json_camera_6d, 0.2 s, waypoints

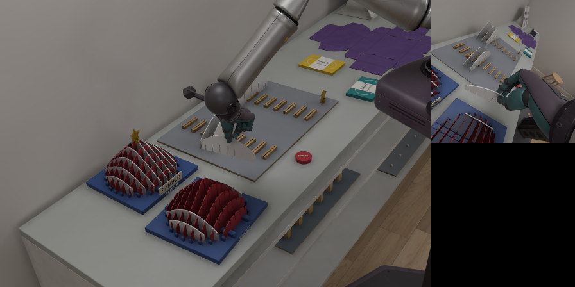R 42 -18 1441, -5 75 66, 48 -56 68, 0, tips 15 39 124, 24 53 126, 6 54 125, -10 41 60, -21 40 55. Base. Camera 997, -7 -82 -57
{"arm": {"position": [0.042, -0.018, 1.441], "rotation": [-0.878, -0.347, 0.330, 0.476, -0.559, 0.679], "gripper": 0.000, "thumb": [0.015, 0.039, 0.124], "index": [0.024, 0.053, 0.126], "middle": [0.006, 0.054, 0.125], "ring": [-0.010, 0.041, 0.060], "little": [-0.021, 0.040, 0.055]}, "base": [0.000, 0.000, 0.000]}

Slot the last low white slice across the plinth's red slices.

{"arm": {"position": [0.020, 0.018, 1.402], "rotation": [-0.788, -0.420, 0.450, 0.615, -0.506, 0.605], "gripper": 0.000, "thumb": [0.015, 0.044, 0.123], "index": [0.024, 0.052, 0.125], "middle": [0.006, 0.053, 0.125], "ring": [-0.010, 0.041, 0.061], "little": [-0.021, 0.040, 0.055]}, "base": [0.000, 0.000, 0.000]}
